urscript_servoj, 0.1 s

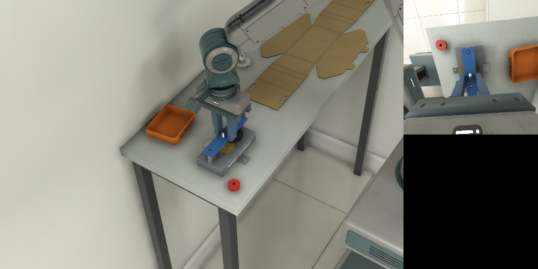R joints 6 24 43 107 -20 57 -45, 465 224 68, -1 0 -100, 100 3 -1, 25. Torso joints 371. Camera -96 917 961, 48 -52 -71, -79 -61 -8
servoj([0.0963, 0.4229, 0.7548, 1.8728, -0.3430, 0.9863, -0.7925])
rq_move(197)
set_torso([0.371])

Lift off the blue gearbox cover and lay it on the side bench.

servoj([0.1079, 0.3983, 0.7673, 1.8487, -0.3192, 1.0283, -0.8119])
rq_move(254)
